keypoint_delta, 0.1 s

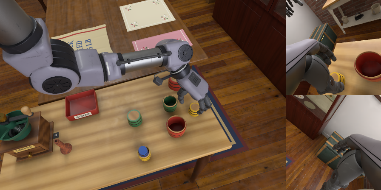R 409 447 196, 0 100 0, 94 0 34, 96, tips 15 -12 123, 26 105 124, 5 106 125, -16 106 122, -40 102 103. L 113 579 355, 0 100 -1, -82 0 57, 56, tips 15 -11 125, 24 -82 125, 5 -82 125, -11 -40 66, -27 -37 59. Base. Camera 664, -9 81 58, 99 11 0

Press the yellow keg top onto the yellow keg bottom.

R500500500499500499499501499 L520508517496500503504500498t500500500i500500500m500500500r500500500l500500499
